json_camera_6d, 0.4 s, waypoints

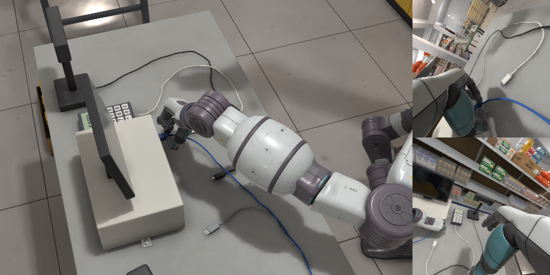R 45 -358 1339, 1 65 76, -100 -6 6, 119, tips 21 -14 152, 30 130 154, 6 130 155. L -108 0 1463, -43 64 64, 31 77 -55, 5, tips 24 -39 133, 28 -74 135, 9 -56 78. Camera 1152, -1 -65 -76
{"right": {"position": [0.045, -0.358, 1.339], "rotation": [-0.086, 0.758, -0.647, -0.996, -0.059, 0.063], "gripper": 0.119, "thumb": [0.021, -0.014, 0.152], "index": [0.030, 0.130, 0.154], "middle": [0.006, 0.130, 0.155]}, "left": {"position": [-0.108, 0.000, 1.463], "rotation": [0.845, 0.039, 0.534, 0.315, 0.771, -0.554], "gripper": 0.005, "thumb": [0.024, -0.039, 0.133], "index": [0.028, -0.074, 0.135], "middle": [0.009, -0.056, 0.078]}}

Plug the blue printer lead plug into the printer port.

{"right": {"position": [0.046, -0.358, 1.339], "rotation": [-0.085, 0.757, -0.647, -0.996, -0.059, 0.062], "gripper": 0.119, "thumb": [0.021, -0.014, 0.152], "index": [0.030, 0.130, 0.154], "middle": [0.006, 0.130, 0.155]}, "left": {"position": [-0.104, -0.001, 1.463], "rotation": [0.850, 0.038, 0.526, 0.312, 0.768, -0.559], "gripper": 0.008, "thumb": [0.024, -0.040, 0.133], "index": [0.028, -0.073, 0.135], "middle": [0.009, -0.055, 0.086]}}
